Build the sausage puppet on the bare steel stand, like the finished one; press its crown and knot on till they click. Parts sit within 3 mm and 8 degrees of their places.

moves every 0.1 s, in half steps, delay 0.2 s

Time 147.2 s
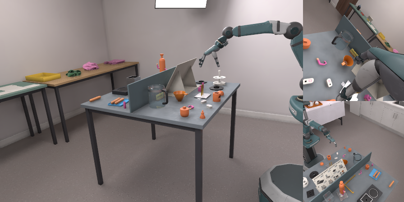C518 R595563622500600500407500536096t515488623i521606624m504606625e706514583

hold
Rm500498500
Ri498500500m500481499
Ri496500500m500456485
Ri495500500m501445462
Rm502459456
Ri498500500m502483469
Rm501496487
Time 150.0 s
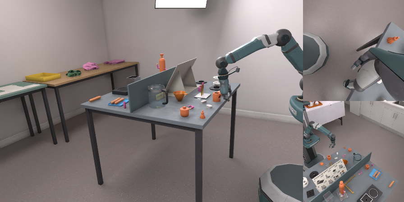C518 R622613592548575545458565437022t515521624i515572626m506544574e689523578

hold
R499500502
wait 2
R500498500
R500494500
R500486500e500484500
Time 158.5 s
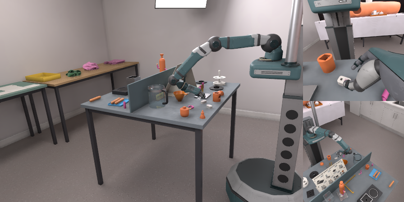C518 R581618624555570545563500423022t515521624i515572626m506544574e601528612

R512538511500502500500
R511532509499502502500
R510530506500502500500
R508526507
R505514504500502500500
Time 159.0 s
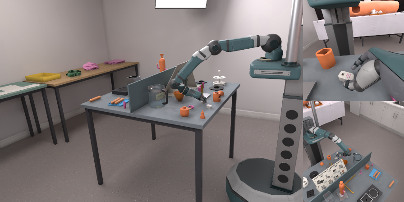C518 R584627626556570544562500421022t515521624i515572626m506544574e601533614

hold
hold
R500500500
Rt500506500i500494500
hold
Rt500506500i500494500
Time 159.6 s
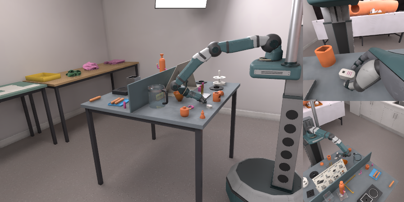C518 R585629627557570543561500421022t515521624i515572626m506544574e601536615

Rt500505500i500494500
Rt500504500i500494500
Rt500504500i500494500
Rt500506498i501493498m500500499
Rt501514496i502486495m500500497
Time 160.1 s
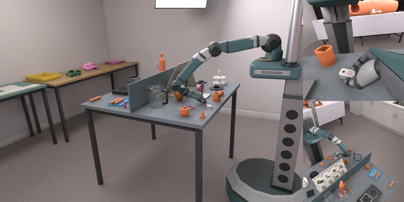C518 R585629627557570543561500421011t515528625i515564626m506544574e601536615

Rt502520493i503481492
Ri503482493m500500497
Rt502521493i503481493m500500497
Rt502520494m500500497
Rm500500497
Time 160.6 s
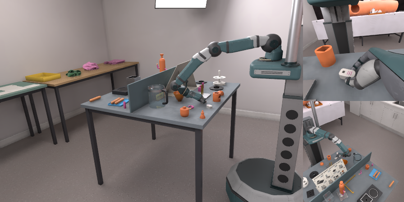C518 R585629627557570543561500421009t515529624i515562625m506544571e601536615

R500496500
R500478500m500500497
R501458496502500501500
R503448479510500506500m500500497
R506448457519502511500
R508458430530504518500m500501497
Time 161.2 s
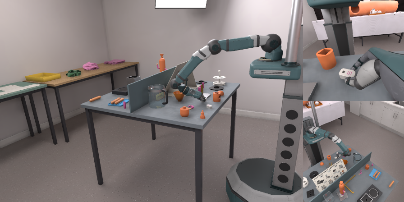C518 R585625626557570544561500421009t515529624i515562625m506544566e601531614

R511468409537506524500
R512472401537508530500
R510472403534512535500
R511470406529514536500
R511470409525516535500
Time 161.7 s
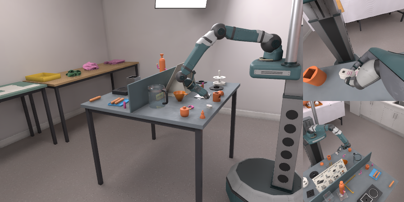C518 R587614606545565561554535423010t515529624i515562625m506545563e604506598

R510472410519518536500
R508472409517520536500
R508470409511522536500
R508470409507524535500
R507470410502528537500
